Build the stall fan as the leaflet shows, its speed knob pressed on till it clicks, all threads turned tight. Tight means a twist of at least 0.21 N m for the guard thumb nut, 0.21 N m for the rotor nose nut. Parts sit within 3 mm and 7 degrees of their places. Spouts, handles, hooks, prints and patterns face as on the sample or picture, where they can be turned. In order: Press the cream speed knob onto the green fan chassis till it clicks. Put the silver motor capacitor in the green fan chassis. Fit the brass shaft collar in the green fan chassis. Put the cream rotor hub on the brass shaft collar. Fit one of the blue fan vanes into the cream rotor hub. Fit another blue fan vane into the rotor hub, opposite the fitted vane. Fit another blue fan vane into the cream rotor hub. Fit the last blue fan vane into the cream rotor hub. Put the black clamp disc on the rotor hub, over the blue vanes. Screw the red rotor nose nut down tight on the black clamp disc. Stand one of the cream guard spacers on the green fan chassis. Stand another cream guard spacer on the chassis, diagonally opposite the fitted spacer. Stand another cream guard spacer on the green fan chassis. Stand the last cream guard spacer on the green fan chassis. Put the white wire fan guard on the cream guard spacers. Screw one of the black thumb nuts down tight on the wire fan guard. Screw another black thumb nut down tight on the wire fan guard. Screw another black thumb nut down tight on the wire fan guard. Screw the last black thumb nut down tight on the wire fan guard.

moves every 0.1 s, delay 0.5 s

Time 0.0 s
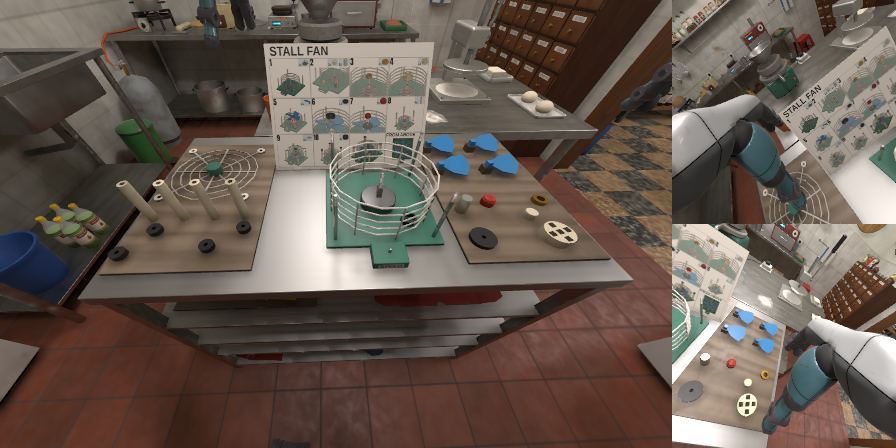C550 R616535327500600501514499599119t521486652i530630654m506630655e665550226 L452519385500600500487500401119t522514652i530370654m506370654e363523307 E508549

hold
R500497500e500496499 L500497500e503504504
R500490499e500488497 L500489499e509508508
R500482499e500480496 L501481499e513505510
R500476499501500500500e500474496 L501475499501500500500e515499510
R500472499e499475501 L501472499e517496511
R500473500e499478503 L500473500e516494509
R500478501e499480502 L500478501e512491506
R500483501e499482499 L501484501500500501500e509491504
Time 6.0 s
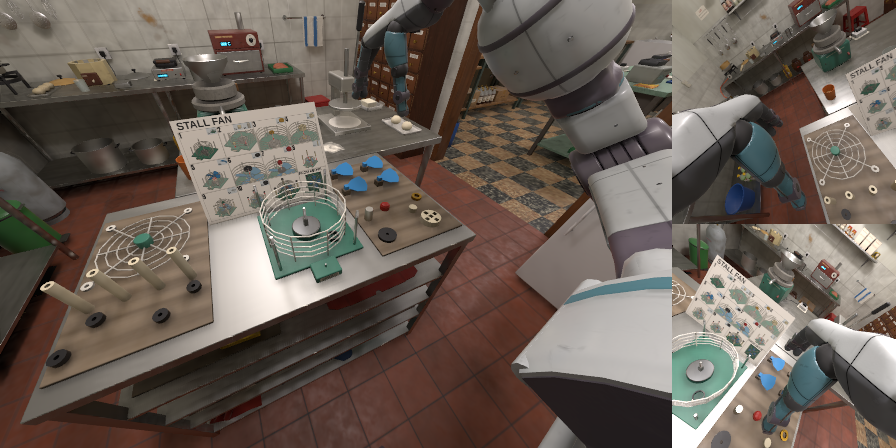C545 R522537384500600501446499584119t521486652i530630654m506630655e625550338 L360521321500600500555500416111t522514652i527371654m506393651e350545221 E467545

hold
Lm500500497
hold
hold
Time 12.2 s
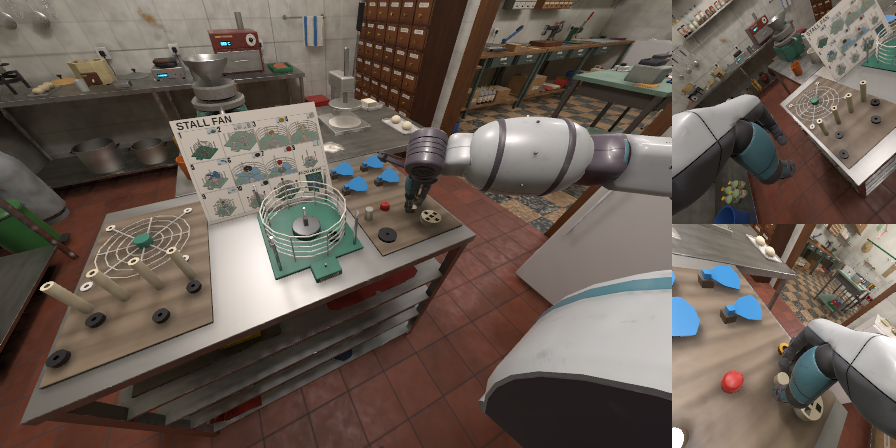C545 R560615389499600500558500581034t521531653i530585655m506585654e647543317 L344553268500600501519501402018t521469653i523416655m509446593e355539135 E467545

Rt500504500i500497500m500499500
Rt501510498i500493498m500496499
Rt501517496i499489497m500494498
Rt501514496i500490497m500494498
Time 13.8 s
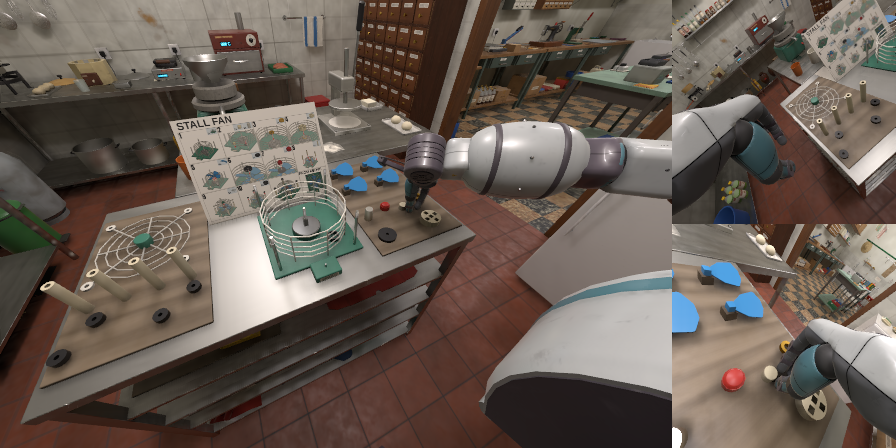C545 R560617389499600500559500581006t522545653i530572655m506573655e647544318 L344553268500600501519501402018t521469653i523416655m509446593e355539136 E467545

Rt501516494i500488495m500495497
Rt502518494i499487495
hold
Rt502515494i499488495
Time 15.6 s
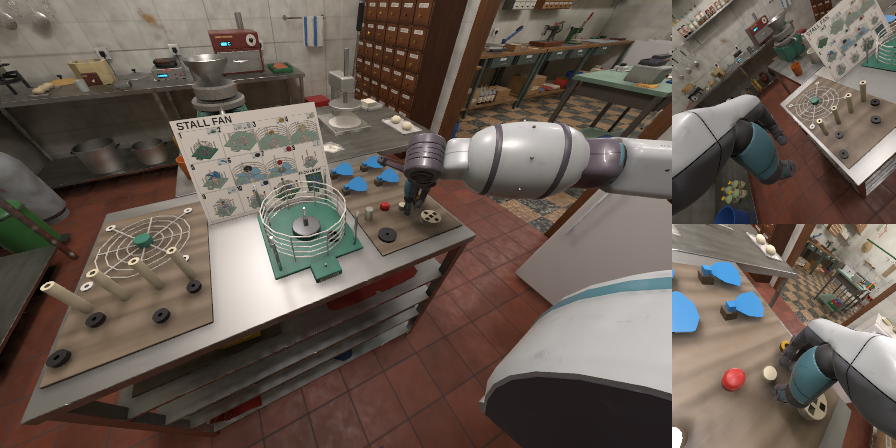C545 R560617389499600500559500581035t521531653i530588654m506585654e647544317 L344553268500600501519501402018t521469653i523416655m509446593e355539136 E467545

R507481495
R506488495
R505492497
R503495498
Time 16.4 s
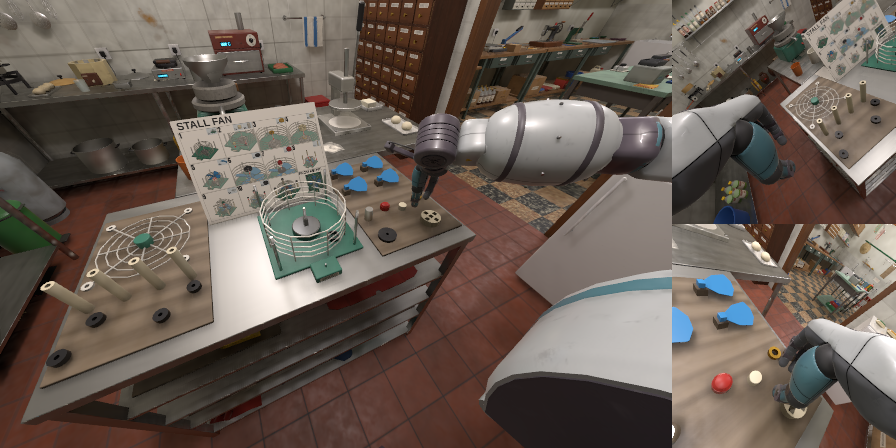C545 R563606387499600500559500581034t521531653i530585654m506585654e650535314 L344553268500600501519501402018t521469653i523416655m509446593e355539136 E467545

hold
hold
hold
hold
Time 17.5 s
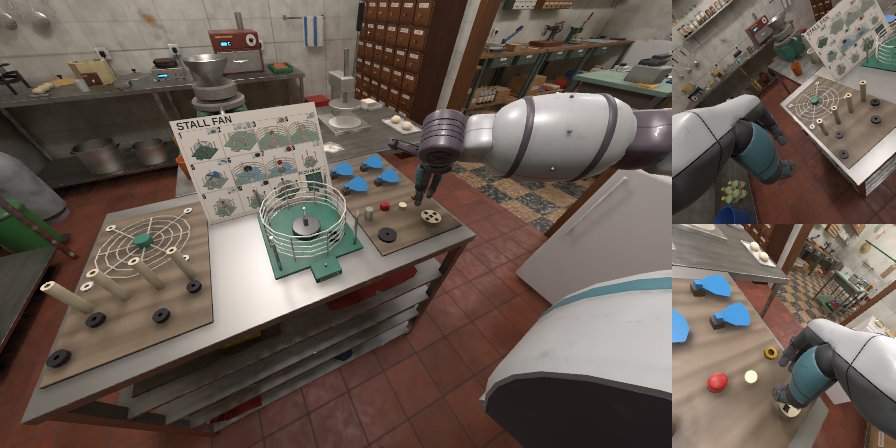C545 R564605386499600500559500581034t521531653i530585654m506585654e651532313 L344553268500600501519501402018t521469653i523416655m509446593e355539136 E467545

R489519505e491518508
R497517500
R501512499
R501508500t500502500i500499500m500498500
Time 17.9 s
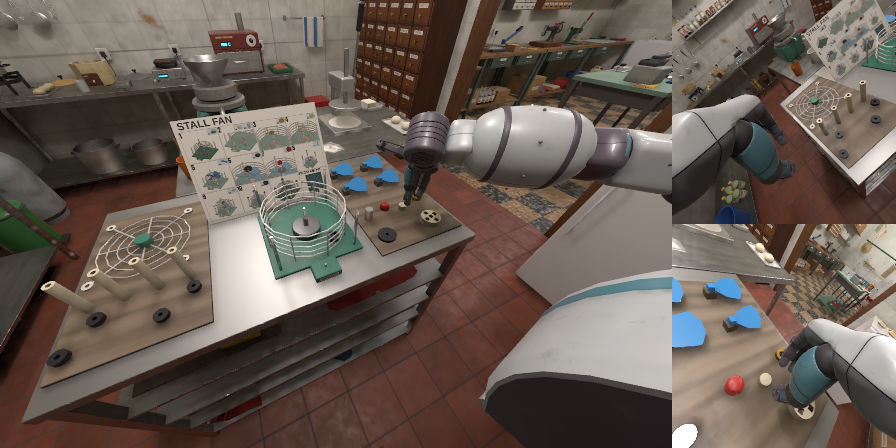C545 R556608390499600500559501581034t521531653i530585654m506585654e646544318 L344553268500600501519501402018t521469653i523416655m509446593e355539136 E467545

R500505501t500504500i500496500m500496500
R500503500t500502500i500499500m500499500
Rt500507498i500496499m500498499
R500501499t500502500i500498500m500499500
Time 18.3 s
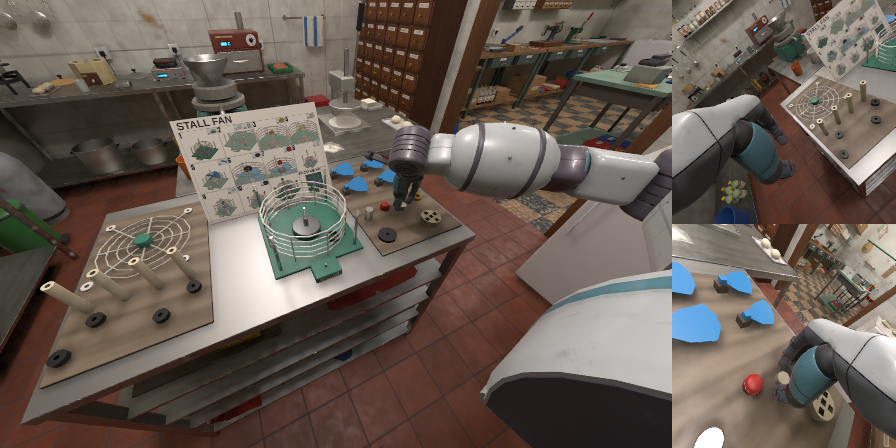C545 R552615392500600499559501581034t521531653i530585654m506585654e641554323 L344553268500600501519501402018t521469653i523416655m509446593e355539136 E467545

Rt500504500i500498500
Rt501508498i500495499m500497499
Rt501516495i500490497m500494498
Rt501514496
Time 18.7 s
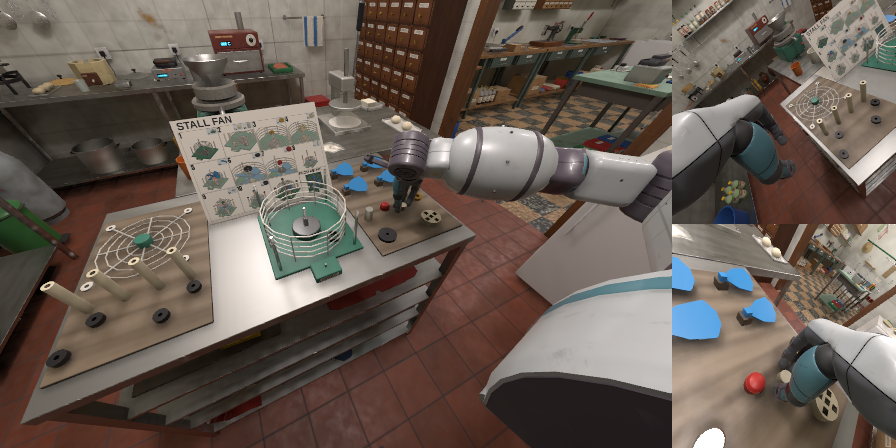C545 R552617392500600500559500581029t522533653i530583654m506583654e641554323 L344553268500600501519501402018t521469653i523416655m509446593e355539135 E467545

Rt500508498i500494499
Rt500505499i500496499
Rm500497499
Rt500507498m500496499
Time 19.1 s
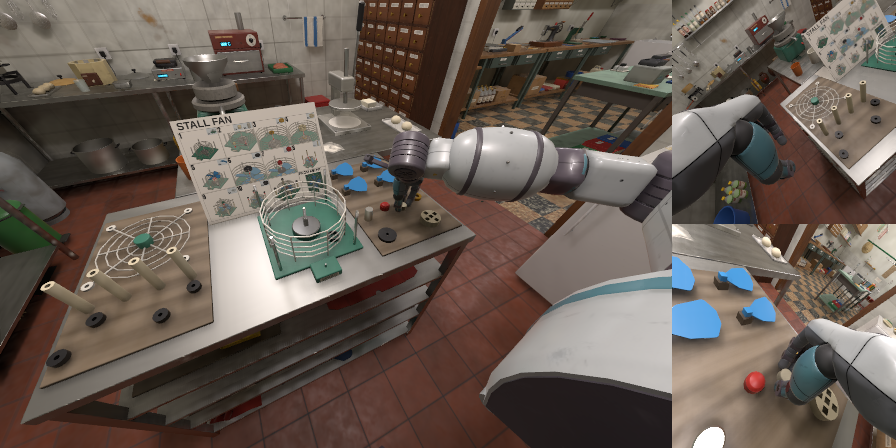C545 R552617392500600500559500581019t522540652i530579654m506580654e641554323 L344553268500600501519501402018t521469653i523416655m509446593e355539136 E467545

hold
R500499500
R500493500500503500500
R500486500500506500500
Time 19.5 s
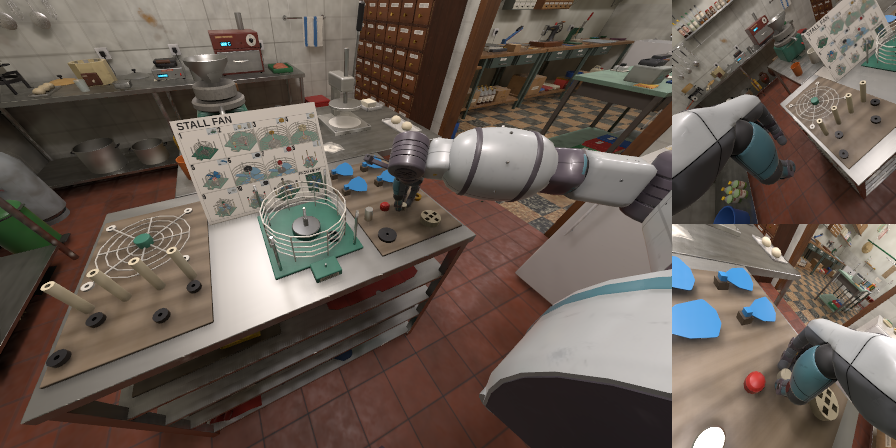C545 R552617392500600500559500581017t522541652i530578653m506579653e641554323 L344553268500600501519501402018t521469653i523416655m509446593e355539136 E467545

R500480500500510500500
R499478500500514500500
R499482500500514500500t500509498i499495499m501496499
R499487500499511500500t501511498i499494499m501495499
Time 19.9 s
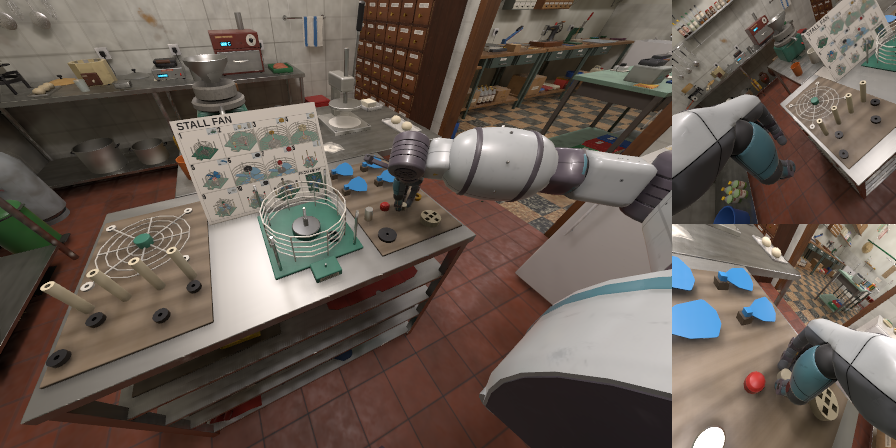C545 R552617392500600500559500581017t522541652i530578653m505579654e641554323 L344553268500600501519501402018t521469653i523416655m509446593e355539135 E467545

R500489500499509499500t501512496i499492498m501494498
R500489501500508499500t500509497i500494498m500495498e493497508
R499490500500507499500t500508497e494486509
R499490500500506500500t500507498i500496499e495481508
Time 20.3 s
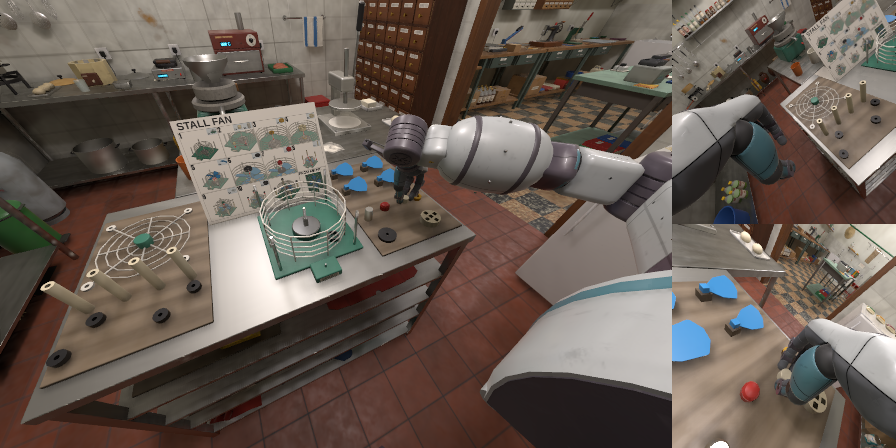C545 R552609392499600500571501570017t522541652i530578653m505579654e639556325 L344553268500600501519501402018t521469653i523416655m509446593e355539136 E467545

R499492500500506500500m500496499e498481506
R500493500500505500500e497479506
R500493500500505500500t500508498e498479505
R500493500500505500500e497480505
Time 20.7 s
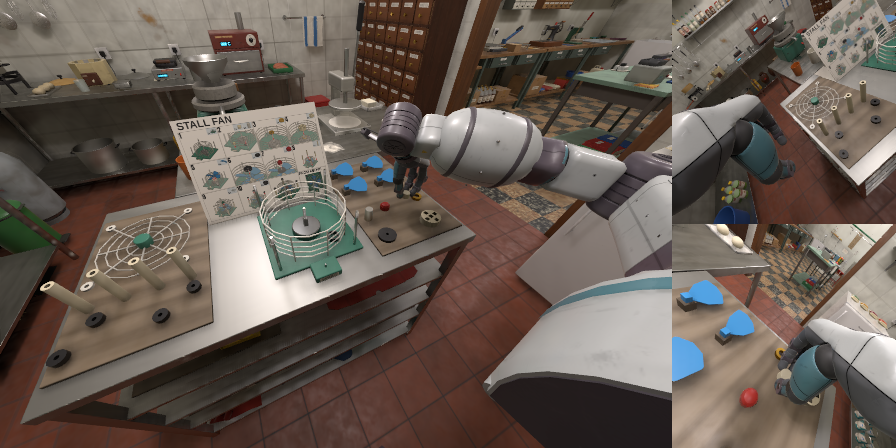C545 R552604392499600500580501560016t522541652i530577653m506579654e635558329 L344553268500600501519501402018t521469653i523416655m509446593e355539135 E467545

R500493500500505500500e495483505
R500493500500505500500e495482505
R499494499500506500500e495483505
R500494498499507500500e495482505
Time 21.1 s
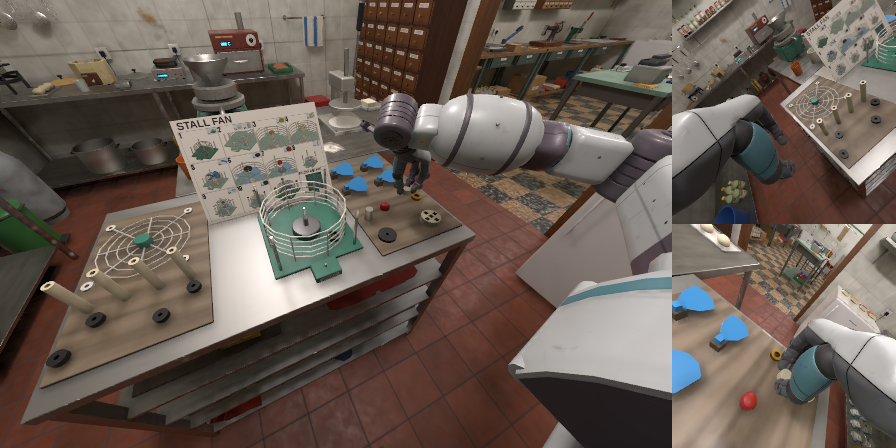C545 R552601392500600500585500553016t522541652i530577654m505579654e633550331 L344553268500600501519501402018t521469653i523416655m509446593e355539136 E467545

R499493498499506500500t500509498i500494499m501495499e495480505
R499493498500506500500t500508498i500495499e494482505
R499493498500506499500e495484504 Le500501499
R499494498500507499500t500509498e494483504 Le500500499
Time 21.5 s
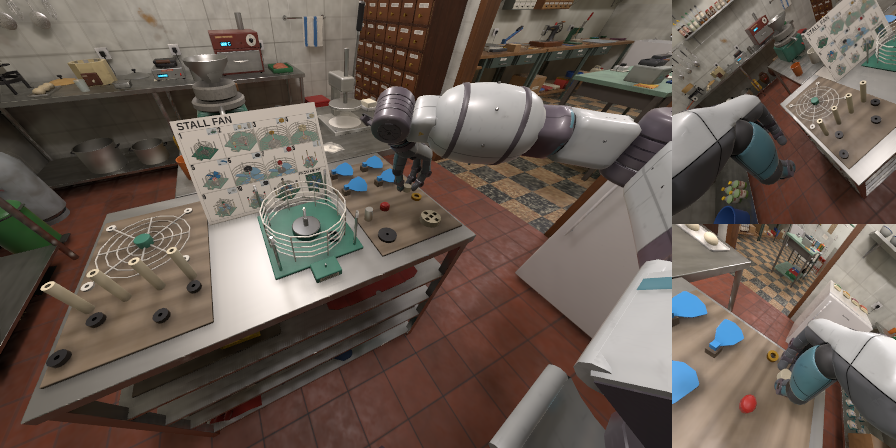C545 R552598392500600500588500547016t522541652i530577654m505579654e632542333 L344553268500600501519501402018t521469653i523416655m509446593e355539135 E467545

R498494495500509500500e492479505 Le499500500
R497492493500512500500e490475505
R496492491500514500500t500510497i499495498m500494497e490475505
R495493488500516500500t500511496i499493498e487476506
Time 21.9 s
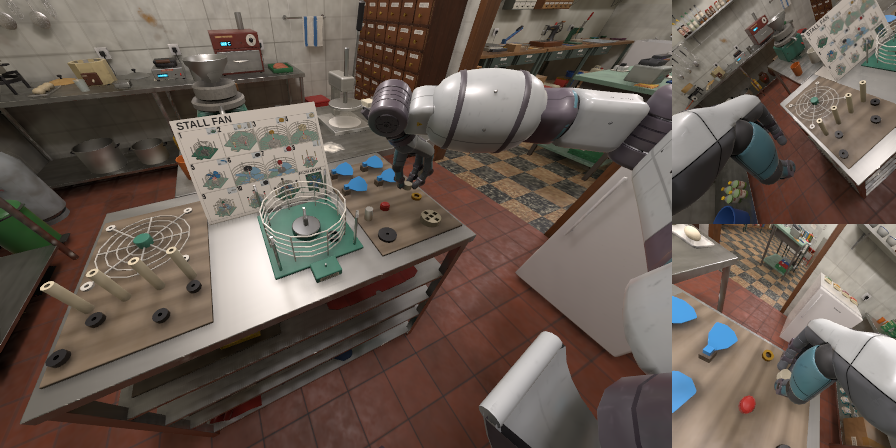C545 R551595391500600500593500538016t522541652i530577654m506579655e630535335 L344553268500600501519501402018t521469653i523416655m509446593e355539136 E467545

R494495485499518499500t500513496i499492498m500493497e485476507
R492498482499519499500t501514496e486481507
R491500479499519500500e487486506
R490502477499519500500e489492506
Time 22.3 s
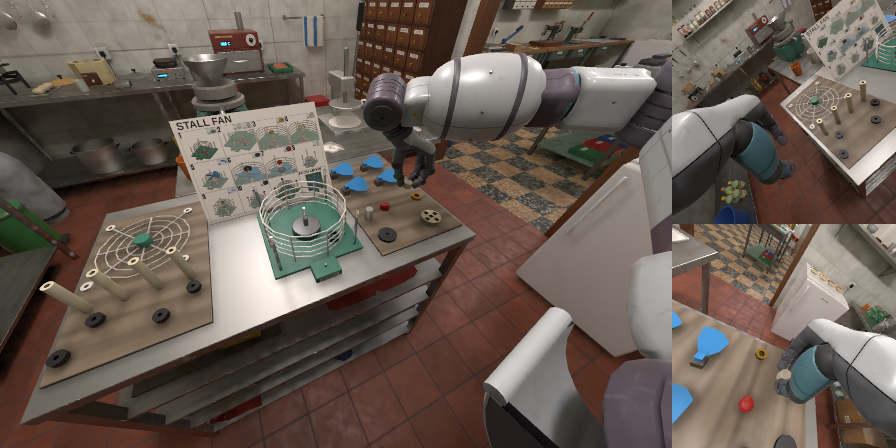C545 R551593389500600501597500523016t522541653i530577654m506579655e627526337 L344553268500600501519501402018t521469653i523416655m509446593e355539136 E467545

R490502477499519500500e492496505
R490503477499519500500e492498505
R490504477499519500500
R490504477499519500500
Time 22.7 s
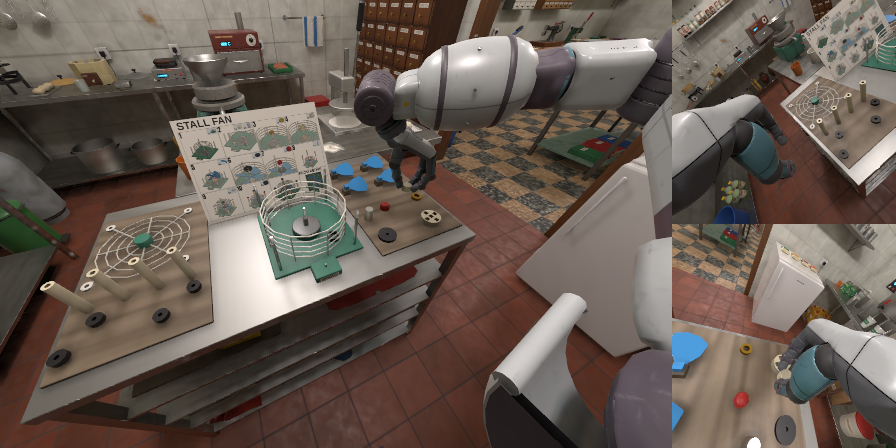C545 R548591382500600501600500497015t522541652i529576654m505578654e622517339 L344553268500600501519501402018t521469653i523416655m509446593e355539136 E467545

R490504476499519500500
R490503476499519500500
R490503477499520501500
R490503477499520501500
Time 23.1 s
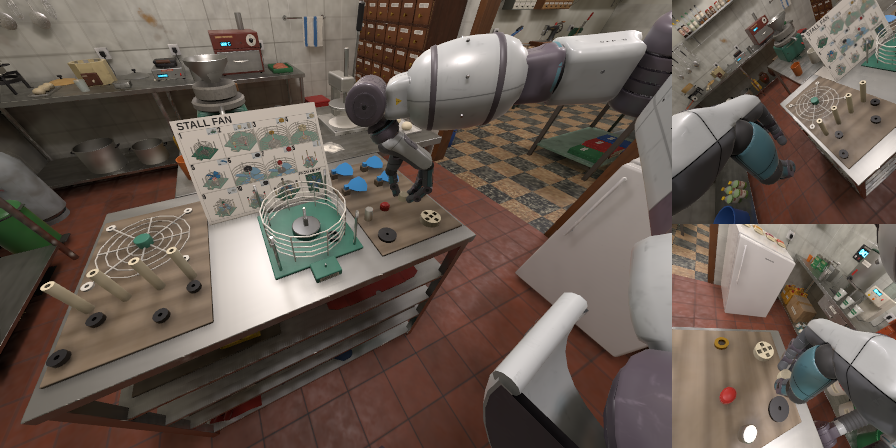C545 R544592372500600501595500469015t522541652i529577654m505578654e618514341 L344553268500600501519501402018t521469653i523416655m509446593e355539136 E467545

R490503477499519501500
R490503477499519501500t499514496i500492497
R490504477499519501500
R489504478499519501500e507513498
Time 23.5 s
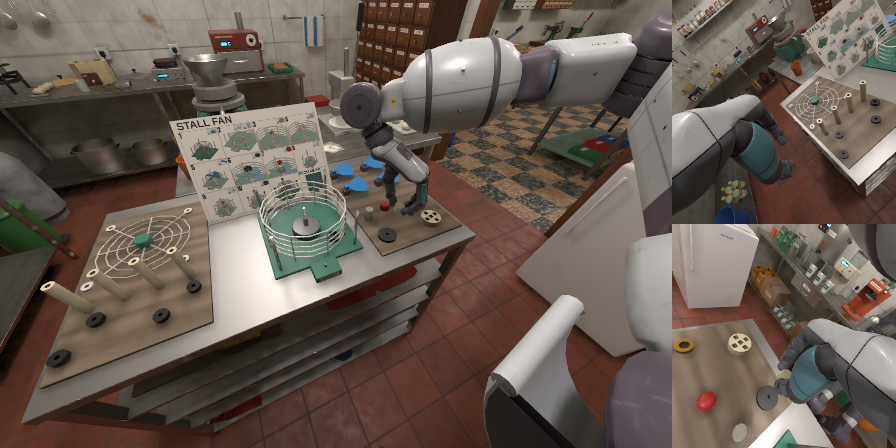C545 R540593362501600501582500443015t522541652i529577654m505578654e617515343 L344553268500600501519501402018t521469653i523416655m509446593e355539136 E467545

R488504480499519501500e507514498
R486504483499520501500
R484503484500520501500
R482503486500519501500
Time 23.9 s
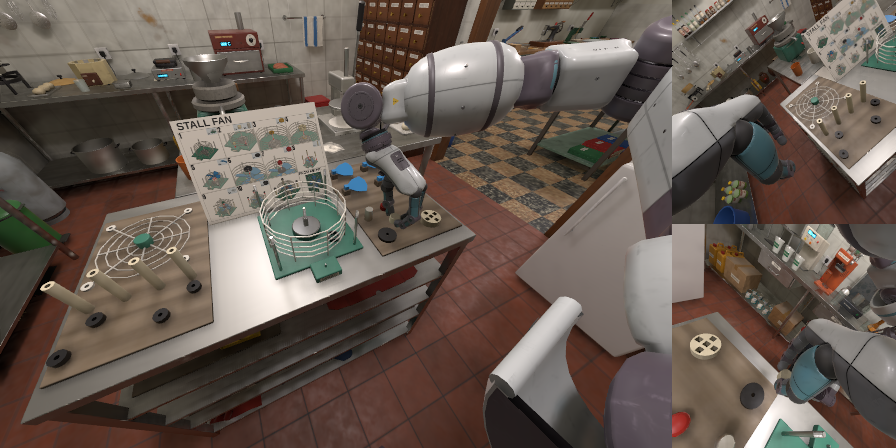C545 R536594352501600501563500422015t522541652i530576654m505578654e618516342 L344553268500600501519501402018t521469653i523416655m509446593e355539136 E467545

R481504488499519501500
R479505490499519501500
R477505492500519501500
R476504494500520501500e496499502
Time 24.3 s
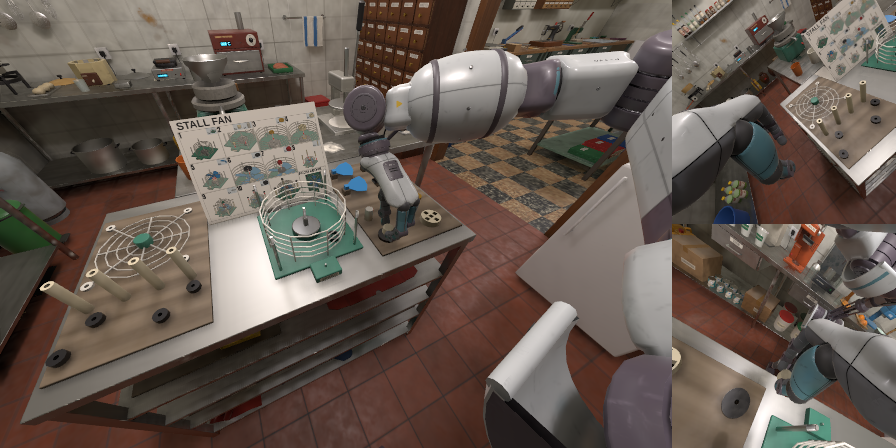C545 R531596344501600500538500407015t521541653i530576654m505578654e620520342 L344553268500600501519501402018t521469653i523416655m509446593e355539136 E467545

R476504494500520501500
R476504494500519501500
R476504494500519502500
R475504494500519502500
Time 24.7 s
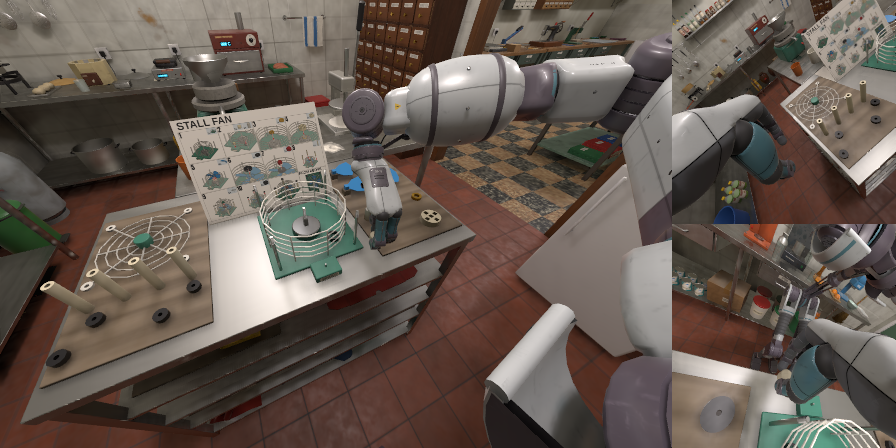C545 R522597339501600500511500401015t521541653i530576654m505578654e619521342 L344553268500600501519501402018t521469653i523416655m509446593e355539136 E467545

R475504494500519501500
R475504494500520501500e498499501
R476505494500520502500e499499500
R477506495501519502500
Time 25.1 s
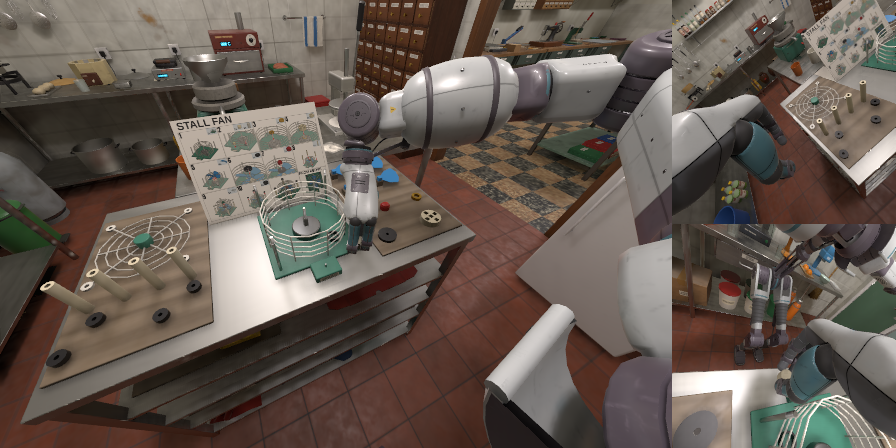C545 R512599336502600500482500402015t521541653i530576654m505578654e617521343 L344553268500600501519501402018t521469653i523416655m509446593e355539136 E467545

R479507495501519501500
R484510496500518501500e505510499
R489512497500517502500e507513497
R494512498500513502500e510512496
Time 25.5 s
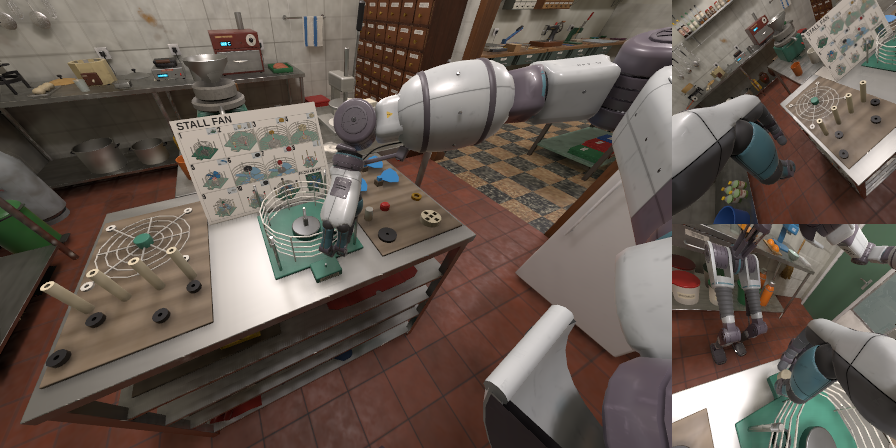C545 R502600334502600499455500411015t521541653i530576654m505578654e616520344 L344553268500600501519501402018t521469653i523416655m509446593e355539136 E467545

R497509499501509502500
R498507500501506501500t501512497i500495499m501494498
R499505500500504500500t501509497i500497499m501495498
R500504500500502500500
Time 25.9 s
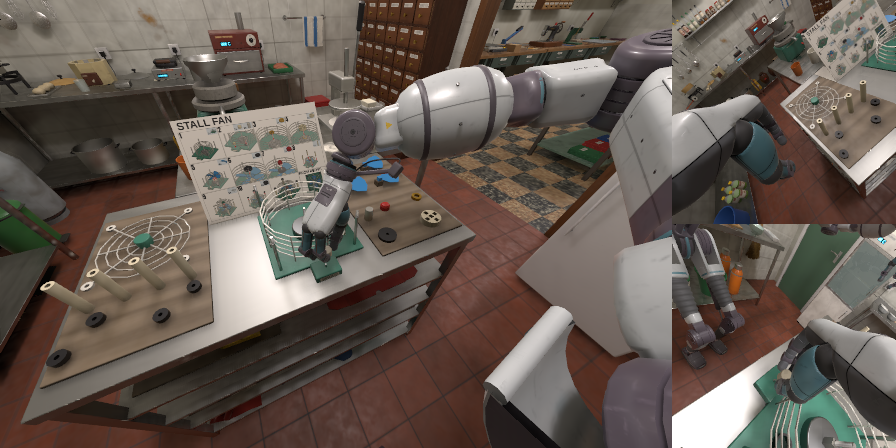C545 R494604332502600499433501426015t521541653i530576654m505578654e615521345 L344553268500600501519501402018t521469653i523416655m509446593e355539136 E467545

R500502500500502501500t500509497
hold
hold
hold
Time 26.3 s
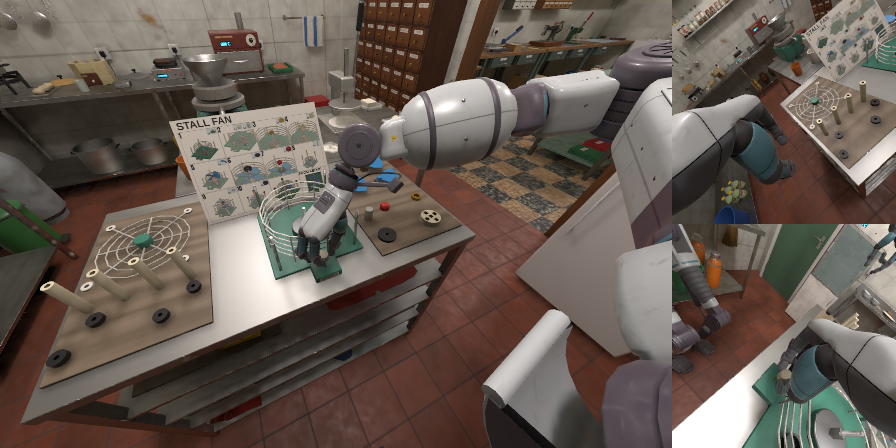C545 R493607332501600500424500435016t522541653i530576654m505578654e618524344 L344553268500600501519501402018t521469653i523416655m509446593e355539136 E467545

hold
hold
hold
hold
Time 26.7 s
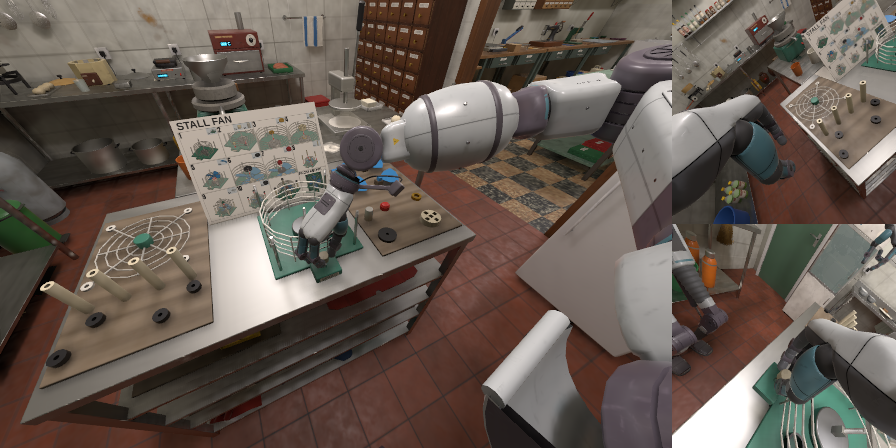C545 R493608332500600499422500437016t522541652i530577654m506578654e618525343 L344553268500600501519501402018t521469653i523416655m509446593e355539136 E467545

R501502499
R502504497
R502506496
R502506497500500499500
R501506499
R500506500
R500505500
R500503500
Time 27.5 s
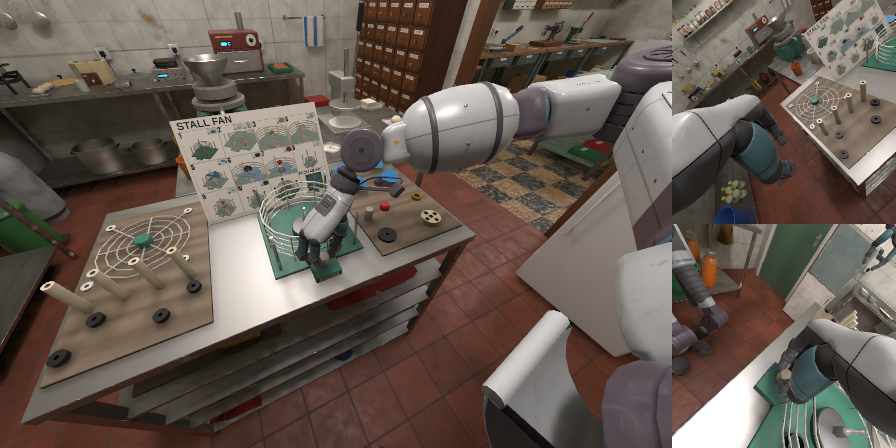C545 R493609331500600499422500437016t522541652i530577654m506578654e619525343 L344553268500600501519501402018t521469653i523416655m509446593e355539136 E467545

hold
hold
hold
R500502500
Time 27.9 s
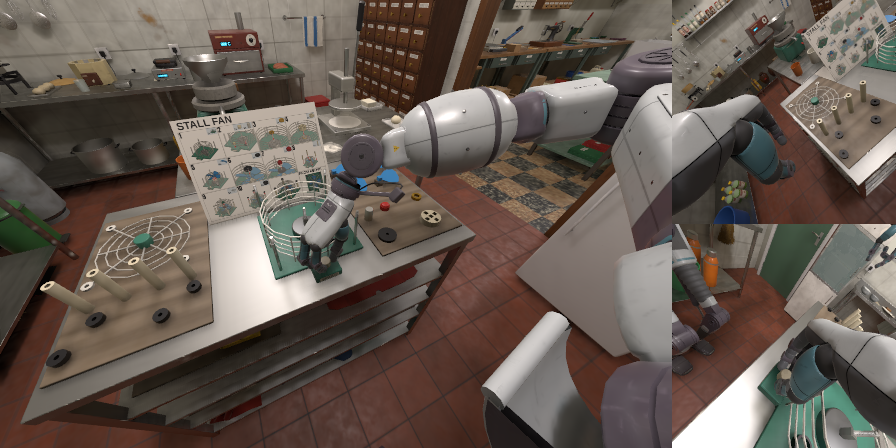C545 R494611330501600499422500437016t522541652i530577654m506578654e619526343 L344553268500600501519501402018t521469653i523416655m509446593e355539136 E467545

R500503500
R500504500
hold
hold
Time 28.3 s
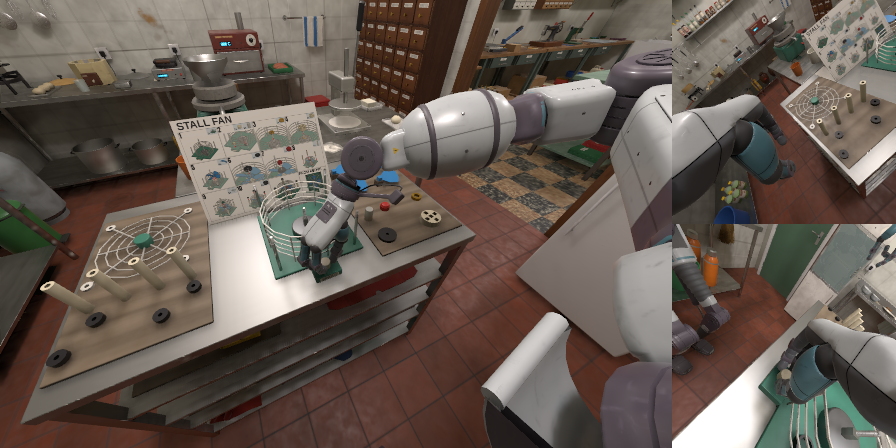C545 R494612330501600499422500437016t522541652i530577654m506578654e618526343 L344553268500600501519501402018t521469653i523416655m509446593e355539136 E467545

Rt500511497i499495499m501494498
Rt500513496i499494498
Rt500515496i500493498m501493498
Rt500511497i500494498m500495498
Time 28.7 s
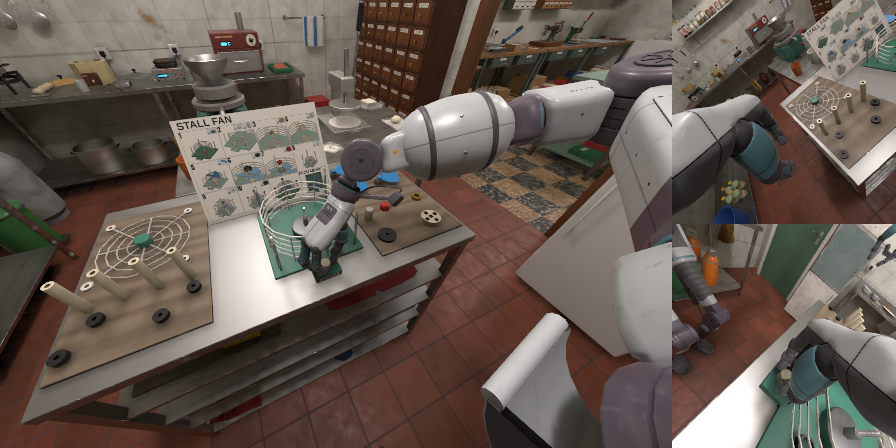C545 R494613330501600499422500437016t522541652i530577654m506578654e618526343 L344553268500600501519501402018t521469653i523416655m509446593e355539136 E467545

Rt500504499i500498500m500498499
Rt500499500i500501500m500501500
hold
Rt500499500i500501500m500501500
Ri500502500m500501500
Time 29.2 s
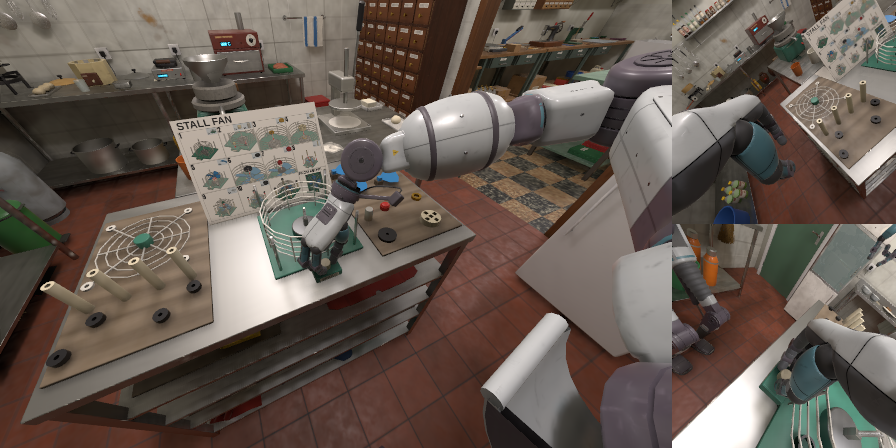C545 R494613330501600499422500437016t522541652i530576654m506578654e618526343 L344553268500600501519501402018t521469653i523416655m509446593e355539136 E467545

Rt500497500i499504500m500503500
Rt500493500i499507500m500507500
Rt500492500m500505500
hold
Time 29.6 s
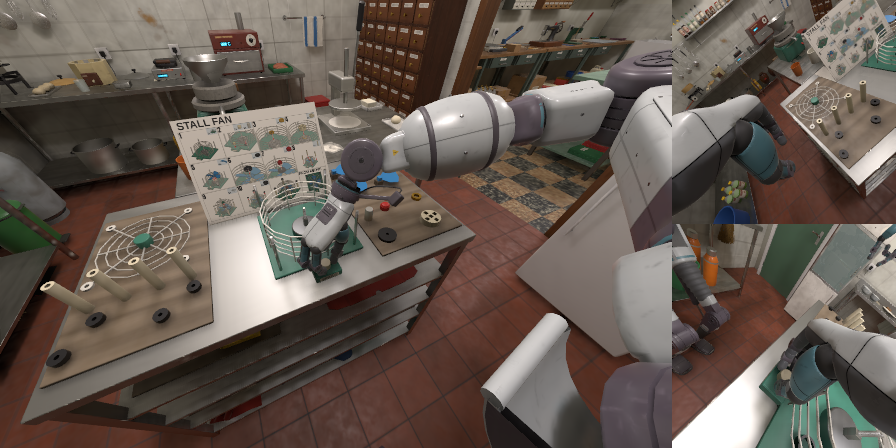C545 R494613330501600499422500437019t522539653i530577654m506579654e618526343 L344553268500600501519501402018t521469653i523416655m509446593e355539136 E467545

Ri501501500
hold
Ri501500501
Rt500500501
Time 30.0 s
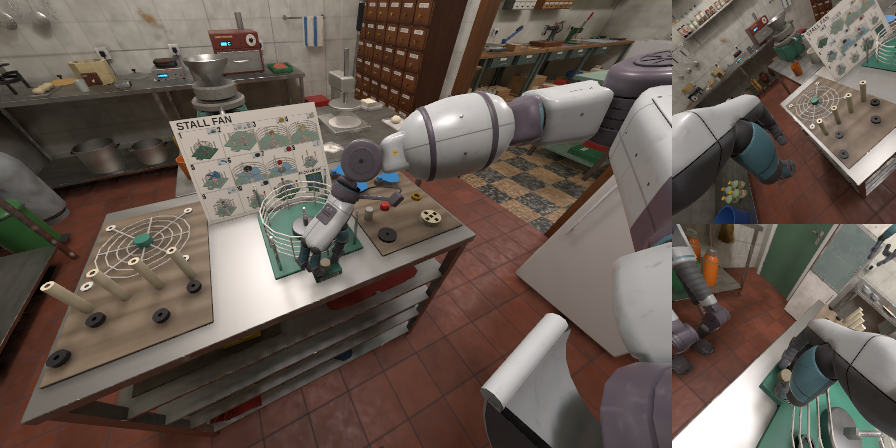C545 R494613330501600499422500437029t522534653i529583654m506584654e618526343 L344553268500600501519501402018t521469653i523416655m509446593e355539136 E467545

hold
R500499500i500501500
R500492500
R499484499
R493484496
R487490492e489490506
R484498490
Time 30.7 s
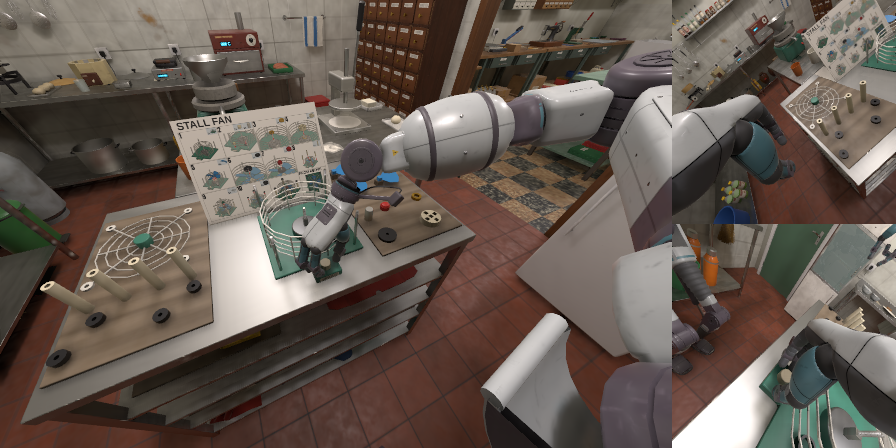C545 R494613330501600499422500437035t522530653i530585655m506586654e618526343 L344553268500600501519501402018t521469653i523416655m509446593e355539136 E467545

R485503491
R492506495
R498507498
R501507500500500501500
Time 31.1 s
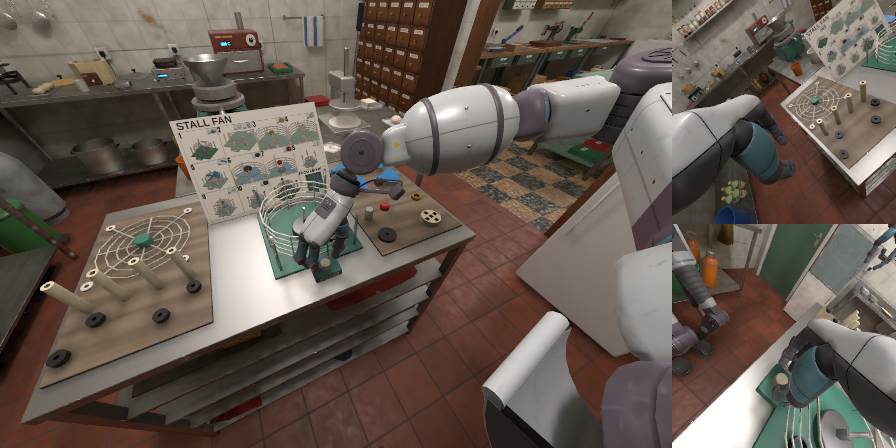C545 R493608329501600499422500437035t522530654i530586655m506586654e618525343 L344553268500600501519501402018t521469653i523416655m509446593e355539136 E467545

R500510500
R500512500t499500499
R500514500t499500500
R501515500
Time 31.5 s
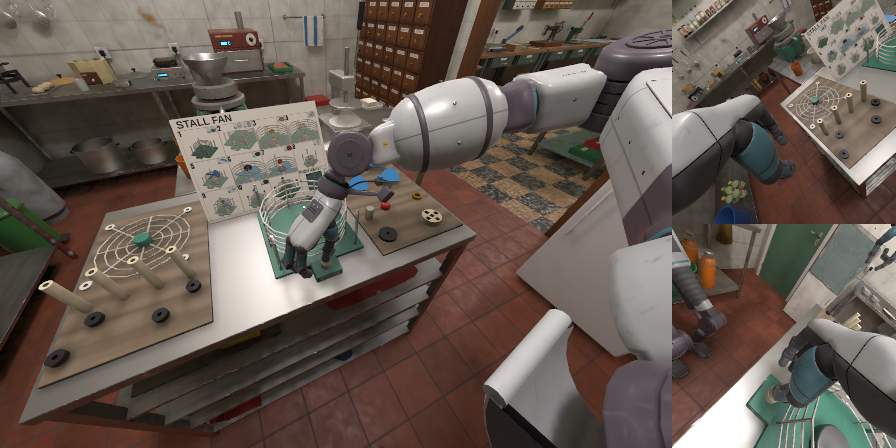C545 R488608326501600499422501437035t522530654i530586655m506586654e613522346 L344552268500600501519501402018t521469653i523416655m509446593e355539136 E467545

R501516501
hold
Rt499501501
hold
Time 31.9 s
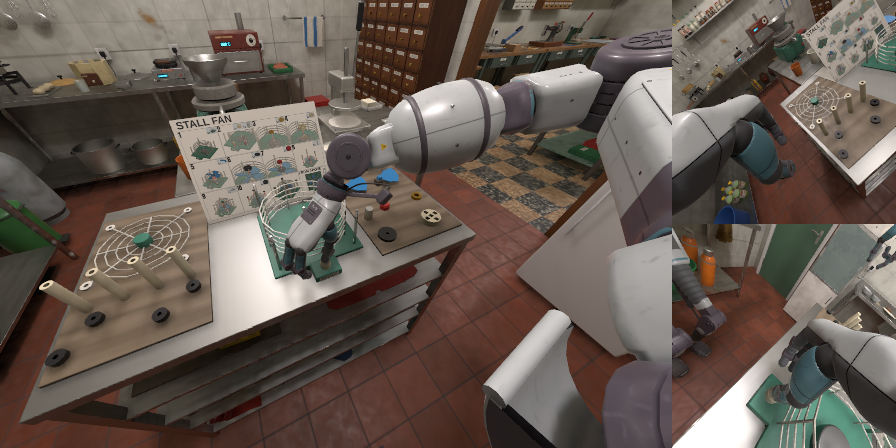C545 R487608326501600501422501437035t522530653i530586655m506586654e611522347 L344552268500600501519501402018t521469653i523416655m509446593e355539136 E467545

hold
R501507500
R502498501
R509496506
